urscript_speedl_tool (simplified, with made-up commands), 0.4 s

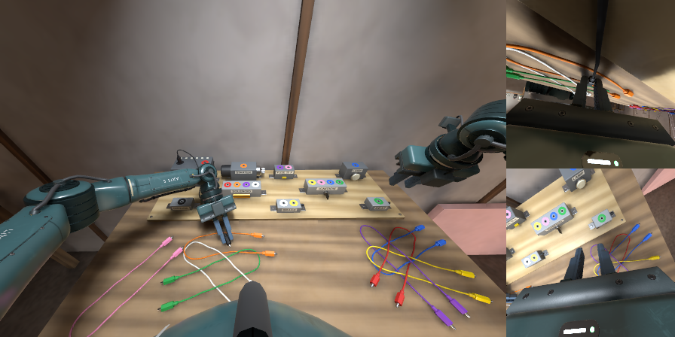R 383 295 322, 11 91 41, 97 0 -26, 26. L -83 493 282, 34 71 -62, 88 0 48, 14. Base. Head 0 38. Camera 509, 0 62 79, 100 0 0

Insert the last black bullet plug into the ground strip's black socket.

right: speedl(in_tool([0.000, 0.000, 0.000, 0.00, 0.00, 0.00]), a=5)
right: rq_move(195)
left: speedl(in_tool([-0.027, -0.007, -0.045, 0.03, 0.11, 0.06]), a=5)
left: rq_move(254)
set_base([0.000, 0.000, 0.000])
set_head([0.00, 0.00])
